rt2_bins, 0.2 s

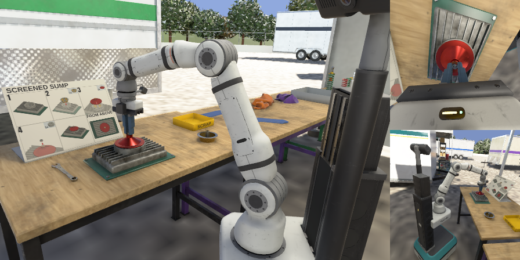R 533 -265 121, -1 0 -100, -92 39 0, 12. Base. Camera 213 685 461, 7 -94 -32, -100 -8 3

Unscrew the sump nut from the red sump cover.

0 128 128 128 128 128 189 255 128 128 128
